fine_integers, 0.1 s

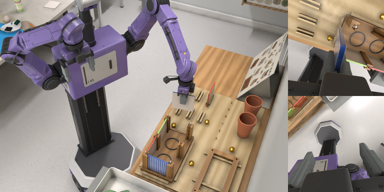R 374 -200 601, 0 0 -100, 0 -100 0, 94. L 489 249 261, -1 1 -100, 61 -79 -1, 11. Base. Camera 1305 -550 1454, -57 40 -72, 58 81 -1
37447,-20001,60051,-31410,-28,-19,9400,48912,24930,26059,-29655,-10090,40,1116,0,0,0

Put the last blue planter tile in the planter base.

37401,-20017,60047,-31404,-31,-18,9400,50494,21765,25084,-30495,-7575,-10,16,0,-4,-1
